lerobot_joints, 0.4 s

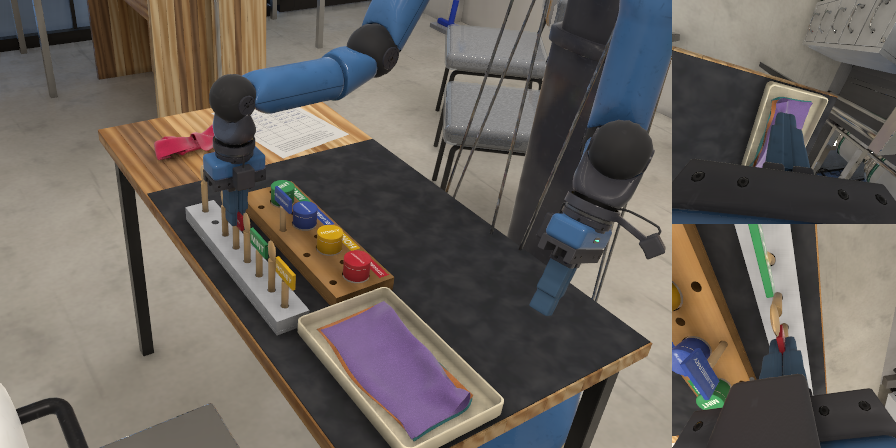R joints -9 30 65 0 -95 -78, 607 -131 99, 0 0 -100, 100 -5 0, 5. L joints 33 -7 127 10 -98 -112, 412 384 188, 40 6 -91, 90 12 41, 0. Torso joints 687. Base. Camera 1084 809 790, -50 -67 -56, -82 57 6
{"right_j1.pos": -9.2, "right_j2.pos": 30.0, "right_j3.pos": 64.9, "right_j4.pos": -0.1, "right_j5.pos": -94.7, "right_j6.pos": -78.0, "right_grip.pos": 6, "left_j1.pos": 32.8, "left_j2.pos": -6.7, "left_j3.pos": 127.1, "left_j4.pos": 10.0, "left_j5.pos": -98.3, "left_j6.pos": -111.8, "left_grip.pos": 0, "t1.pos": 686.5, "forward.pos": 0.0, "left.pos": 0.0, "turn_left.pos": 0.0}

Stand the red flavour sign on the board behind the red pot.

{"right_j1.pos": -9.2, "right_j2.pos": 30.0, "right_j3.pos": 66.0, "right_j4.pos": -0.1, "right_j5.pos": -95.7, "right_j6.pos": -78.0, "right_grip.pos": 5, "left_j1.pos": 32.9, "left_j2.pos": -6.7, "left_j3.pos": 127.2, "left_j4.pos": 10.0, "left_j5.pos": -98.3, "left_j6.pos": -111.8, "left_grip.pos": 0, "t1.pos": 686.5, "forward.pos": -0.1, "left.pos": 0.1, "turn_left.pos": 0.0}
